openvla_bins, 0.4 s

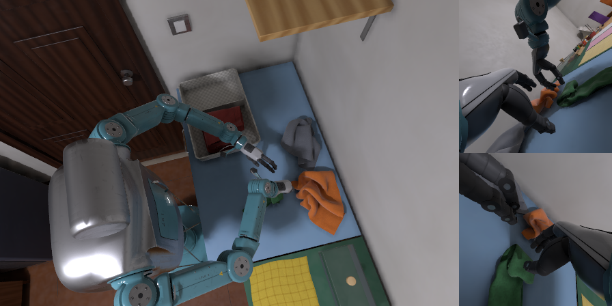R 217 164 1192, 4 37 93, 98 -20 4, 32, tips 15 24 124, 21 70 126, 4 70 125. L 156 61 1212, 58 62 54, -57 -17 81, 90, tips 15 6 124, 21 -99 126, 4 -99 125. Base. Camera 2044, -7 -37 -93

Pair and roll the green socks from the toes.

132 134 145 121 96 145 84 128 128 128 128 128 128 128 128 128 128 128 128 128 128 128 239 128 128 128 128 128 128 128 128 128 128 128 128
